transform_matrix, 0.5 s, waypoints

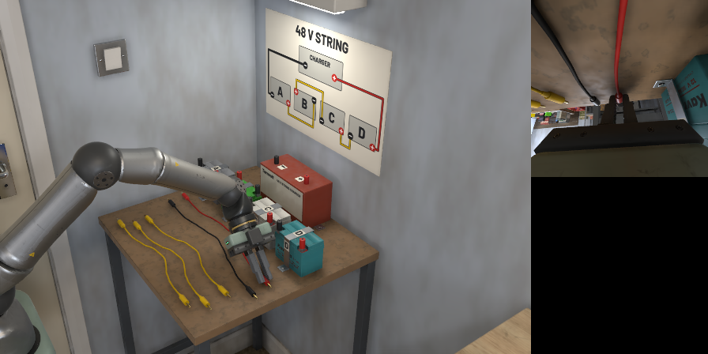R 611 -227 818, -2 -70 -72, 100 -5 2, 11. Camera -4 -1161 1722, 48 73 -49, 83 -56 -1
matrix: 0.046 0.999 -0.024 0.611 0.714 -0.050 -0.698 -0.227 -0.699 0.015 -0.715 0.818; gripper: 0.011

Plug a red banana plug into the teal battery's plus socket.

matrix: 0.507 0.860 0.053 0.602 0.756 -0.415 -0.506 -0.232 -0.413 0.297 -0.861 0.874; gripper: 0.000
